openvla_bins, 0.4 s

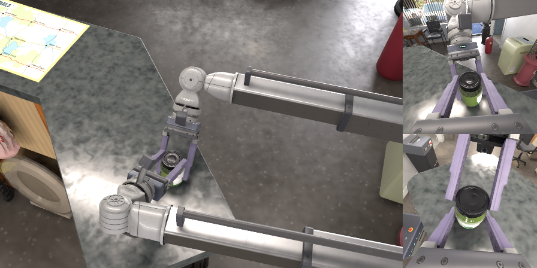R -73 96 1047, -23 96 16, -96 -25 15, 58. L -72 61 994, 39 -39 83, 90 36 -25, 49. Camera 2016, 2 -59 -81

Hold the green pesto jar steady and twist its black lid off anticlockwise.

128 128 128 128 128 128 157 129 128 128 130 93 81 125
